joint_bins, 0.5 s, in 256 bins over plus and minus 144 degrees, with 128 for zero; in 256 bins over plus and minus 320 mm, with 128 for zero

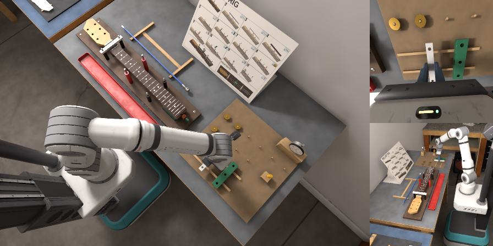R joints 44 16 108 0 57 -44, 404 -328 42, 0 1 -100, 0 -100 -1, 15. Torso joints 355. Camera 251 -363 891, 20 23 -95, 72 -70 -2

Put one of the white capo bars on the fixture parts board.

128 129 128 128 127 128 1 128
